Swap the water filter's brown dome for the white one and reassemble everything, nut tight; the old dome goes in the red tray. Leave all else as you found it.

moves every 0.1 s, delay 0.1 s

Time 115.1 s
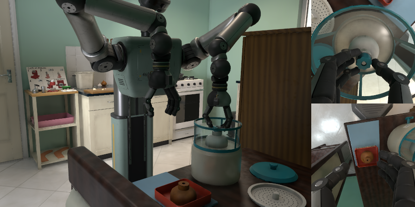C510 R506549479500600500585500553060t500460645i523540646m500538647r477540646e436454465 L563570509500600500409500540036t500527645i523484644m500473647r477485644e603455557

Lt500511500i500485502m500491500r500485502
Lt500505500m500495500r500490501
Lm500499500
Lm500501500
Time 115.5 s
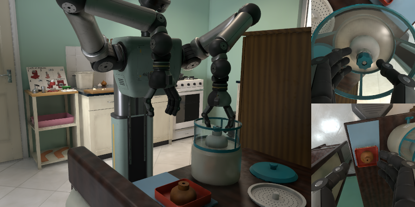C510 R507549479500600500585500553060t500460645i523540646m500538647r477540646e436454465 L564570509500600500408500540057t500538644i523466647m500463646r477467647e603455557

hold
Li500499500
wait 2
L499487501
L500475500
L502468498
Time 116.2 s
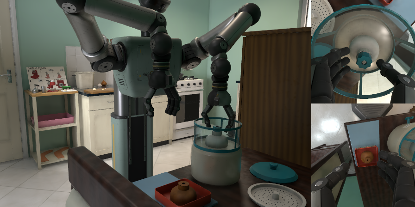C510 R507549479500600500585500553060t500460645i523540646m500538647r477540646e436454465 L564568509500600500408500540057t500538644i523464647m500463646r477465647e603454558

L506468495500498500500e493484511
L514477487501490500500
L522488477500482500500
L529497470500476500500
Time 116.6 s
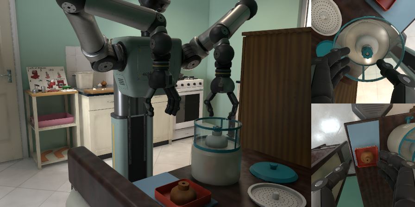C510 R506549479500600500585500553060t500460645i523540646m500538647r477540646e436454465 L567556505500600500406500534057t500538644i523464647m500464646r477465647e601448563

L534500466500471500500
L536501464500468499500e501518481
L535502465500466499500e503524479
L532508469499463500500
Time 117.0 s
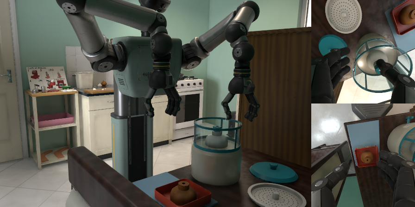C510 R507549479500600500585500553060t500460645i523540646m500538647r477540646e436454465 L581555490500600501400500493057t500538644i523464647m500464646r477465647e602453558

L528517472499463499500
L524529476500463499500
L520538480499462499500
L518543482499463499500
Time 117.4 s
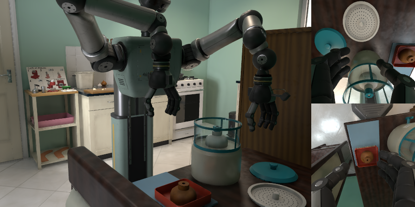C510 R507549479500600500585500553060t500460645i523540646m500538647r477540646e436454465 L594563477500600501420500440057t500538644i523464647m500464646r477465647e603465548

L518543483499465500500
L517543484499468500500
L516543484499470499500
L513543486499474499500
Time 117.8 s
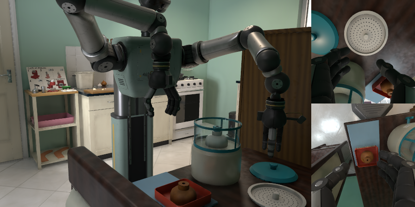C510 R507549479500600500585500553060t500460645i523540646m500538647r477540646e436454465 L602583469499600501463500407057t500538644i523464647m500464646r477465647e602482539

L510541490499478499500
L506534495499487499500
L502524499499495500500
L500512501
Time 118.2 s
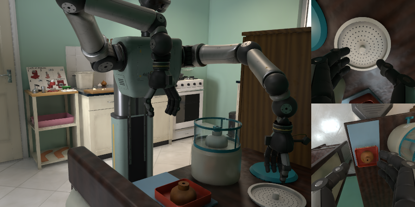C510 R507549479500600500585500553060t500460645i523540646m500538647r477540646e436454465 L607601464500600501495501400057t500538644i523464647m500464646r477465647e598498533

hold
hold
hold
L499509504
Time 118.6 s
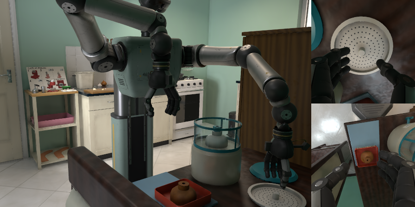C510 R506549479500600500585500553060t500460645i523540646m500538647r477540646e436454465 L607604464500600500496500400057t500538644i523464647m500464646r477465647e597500532

L498519507
L498525507
L498525505
L499521503
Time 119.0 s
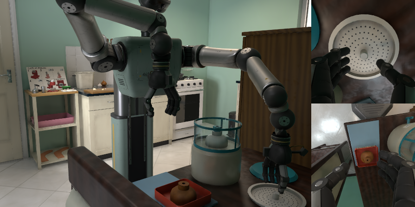C510 R507549479500600500585500553060t500460645i523540646m500538647r477540646e436454465 L607612466500600500496500400057t500538644i523464647m500464646r477465647e598504533

L499515502
L500508501
L500502502
hold
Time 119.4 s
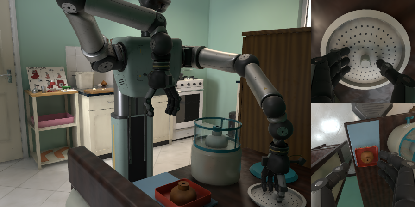C510 R506549479500600500585500553060t500460645i523540646m500538647r477540646e436454465 L606619466500600500495500400057t500538644i523464647m500464646r477465647e596510532

hold
Lt500492500m500509500
Lt500484501m500506503
Lm500515497
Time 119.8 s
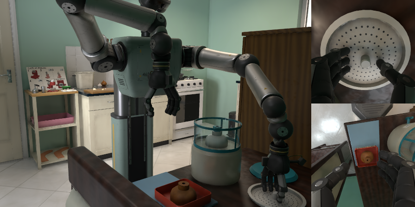C510 R507549479500600500585500553060t500460645i523540646m500538647r477540646e436454465 L606619466500600500495500400054t500537644i523464647m500465646r477465647e596509532

Lt500489500m500515497
Lm500515496
Lm500513497
Lm500512497
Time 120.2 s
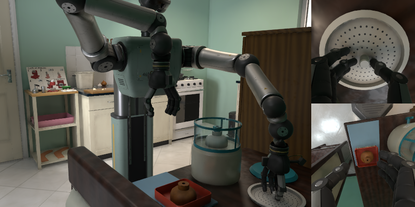C510 R507549479500600500585500553060t500460645i523540646m500538647r477540646e436454465 L607619466500600500495500400023t500523645i523464647m500482644r477465647e596509532

Lm500512496
Lt500497500m500513494
Lt500495499m500513494
Lt500493498
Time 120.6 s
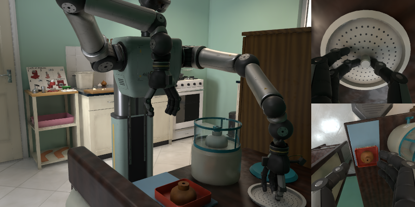C510 R507549479500600500585500553060t500460645i523540646m500538647r477540646e436454465 L607619466500600500495500400017t500524646i523464647m500489643r477465647e596509532

Lt500490497
L499497501t500488497
L499488501
L499476502
L500462502
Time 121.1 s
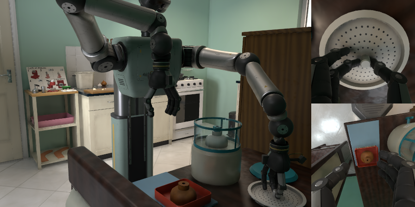C510 R507549479500600500585500553060t500460645i523540646m500538647r477540646e436454465 L606616466500600500495500400016t500522645i523464647m500488643r477465647e597508532

L499453502
L499448502
L498445502
L496445504
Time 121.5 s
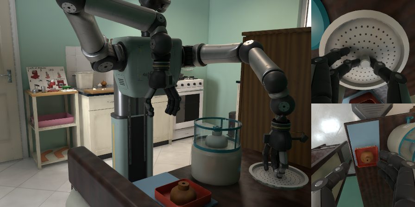C510 R507549479500600500585500553060t500460645i523540646m500538647r477540646e436454465 L606595466500600500495500400016t500522646i523464647m500488643r477465647e601495536

L493447507
L492446509
L491447510e497465509
L489450512e494464508
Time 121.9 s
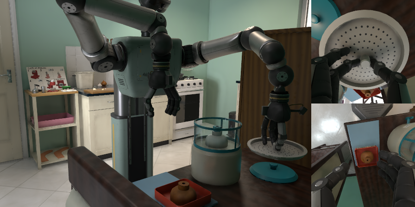C510 R507549479500600500585500553060t500460645i523540646m500538647r477540646e436454465 L604571469500600499495499400016t500522646i523464647m500488643r477465647e603481541

L486454514e493464511
L480467520e499472515
L474479527e505480518
L468488534e506481521
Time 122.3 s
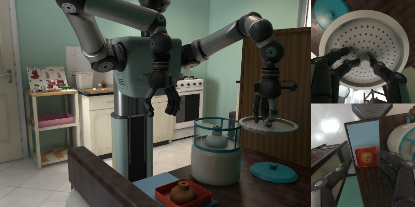C510 R506549479500600500585500553060t500460645i523540646m500538647r477540646e436454465 L596555476500600500495500400016t500522646i523464647m500488643r477465647e603465548

L464492537e506484521
L462495539e507491519
L461495539
L462495538
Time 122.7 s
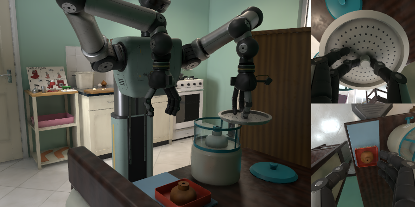C510 R507549479500600500585500553060t500460645i523540646m500538647r477540646e436454465 L580551492501600499495500400016t500522646i523464647m500488643r477465647e606458558

L463496536
L468501532
L474507526
L484515516e501505495
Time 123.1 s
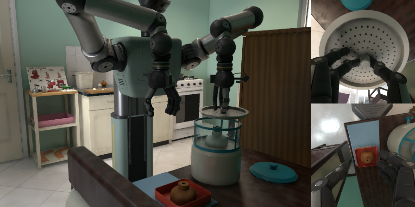C510 R506549479500600500585500553060t500460645i523540646m500538647r477540646e436454465 L566551507501600499495499400016t500522646i523464647m500488643r477465647e609457564

L492519508e501507493
L497513503
hold
hold
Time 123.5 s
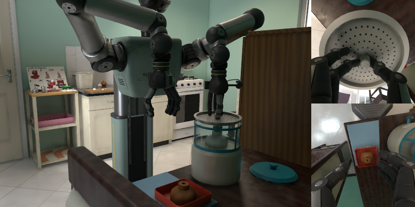C510 R507549479500600500585500553060t500460645i523540646m500538647r477540646e436454465 L563557510500600500495500400016t500522646i523464647m500488643r477465647e609459562

L499498501
hold
hold
hold
L500499500
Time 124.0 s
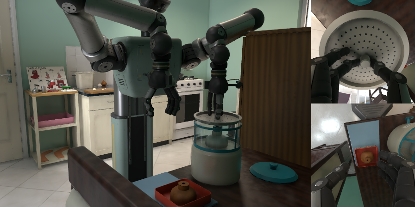C510 R507549479500600500585500553060t500460645i523540646m500538647r477540646e436454465 L562557510500600500495500400016t500522646i523464647m500488643r477465647e609459562

hold
hold
hold
L500501502498500500500
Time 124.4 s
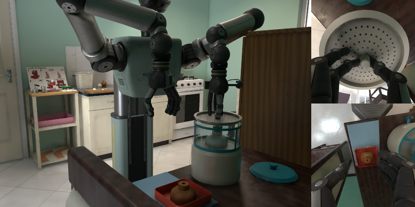C510 R507549479500600500585500553060t500460645i523540646m500538647r477540646e436454465 L563557510500600500495500400016t500522646i523464647m500488643r477465647e609459562

L500502503497500500500
L500502503
L499503501499500500500
L499502501
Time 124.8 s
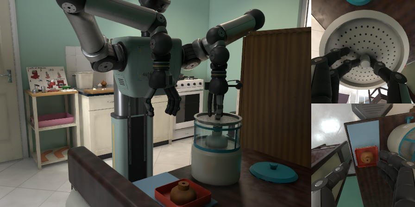C510 R507549479500600500585500553060t500460645i523540646m500538647r477540646e436454465 L563558510500600497495497400016t500522646i523464647m500488643r477465647e610460563

hold
hold
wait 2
L500501501
L500502501
